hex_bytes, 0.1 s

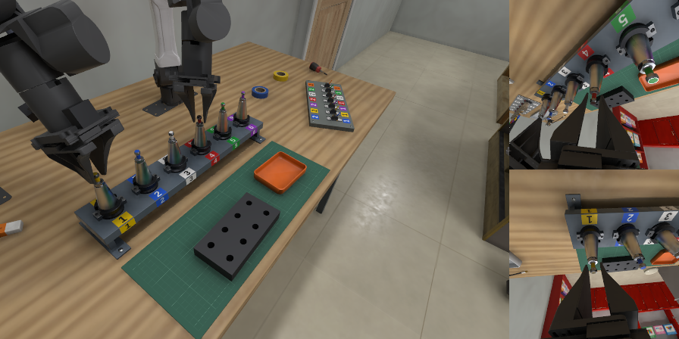R -235 328 311, 39 90 -17, 42 0 91, 21. L -92 330 504, 1 91 -43, 100 0 1, 21. Camera 472, 6 69 72, 100 -9 0

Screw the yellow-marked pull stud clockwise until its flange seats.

8017F87FD6CC818562B9B8027FF7FE6C780F55FB9F
